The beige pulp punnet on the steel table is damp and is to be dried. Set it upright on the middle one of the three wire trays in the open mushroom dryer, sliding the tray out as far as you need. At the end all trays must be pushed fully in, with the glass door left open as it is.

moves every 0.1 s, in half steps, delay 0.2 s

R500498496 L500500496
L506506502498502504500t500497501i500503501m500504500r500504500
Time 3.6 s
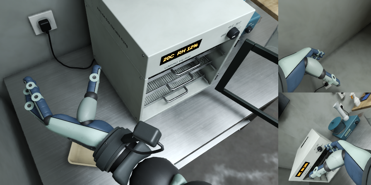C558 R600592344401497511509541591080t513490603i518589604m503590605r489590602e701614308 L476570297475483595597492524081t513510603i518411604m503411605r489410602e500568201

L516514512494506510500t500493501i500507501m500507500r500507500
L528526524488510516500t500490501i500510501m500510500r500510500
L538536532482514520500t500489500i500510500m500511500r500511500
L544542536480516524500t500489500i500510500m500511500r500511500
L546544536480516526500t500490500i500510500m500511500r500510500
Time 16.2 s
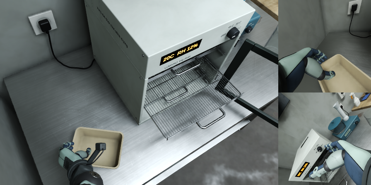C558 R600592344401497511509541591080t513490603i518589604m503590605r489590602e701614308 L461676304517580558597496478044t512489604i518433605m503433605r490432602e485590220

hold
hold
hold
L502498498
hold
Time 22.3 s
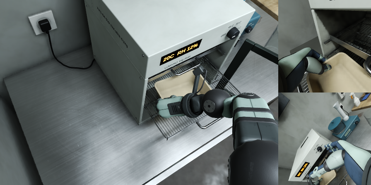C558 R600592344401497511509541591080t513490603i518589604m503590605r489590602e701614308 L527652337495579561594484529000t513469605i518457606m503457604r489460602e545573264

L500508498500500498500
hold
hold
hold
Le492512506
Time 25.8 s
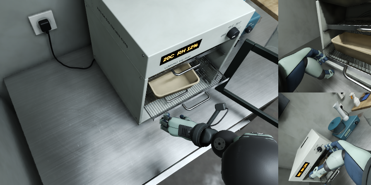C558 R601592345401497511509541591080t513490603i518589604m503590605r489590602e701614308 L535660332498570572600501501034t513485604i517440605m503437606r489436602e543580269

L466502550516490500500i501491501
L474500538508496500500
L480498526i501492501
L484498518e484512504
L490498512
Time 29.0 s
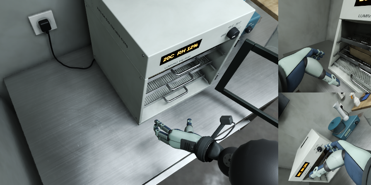C558 R600592344401497511509541591080t513490603i518589604m503590605r489590602e701614308 L534650319490558581599500512081t512510603i518411604m503411605r489410602e546573264

L500498494
hold
hold
hold
hold
hold
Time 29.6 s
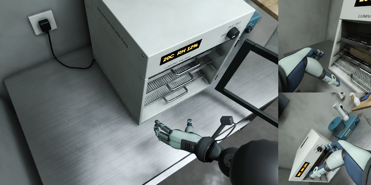C558 R600592344401497511509541591080t513490603i518589604m503590605r489590602e701614308 L534650318490558581599500512081t512510603i518411604m503411605r489410602e546573264

hold
hold
hold
hold
hold
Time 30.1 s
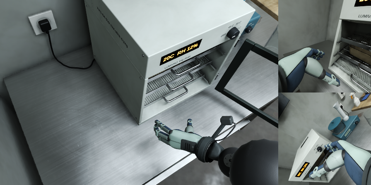C558 R600592344401497511509541591080t513490603i518589604m503590605r489590602e701614308 L534650318490558581599500512081t512510603i518411604m503411605r489410602e546573264

done
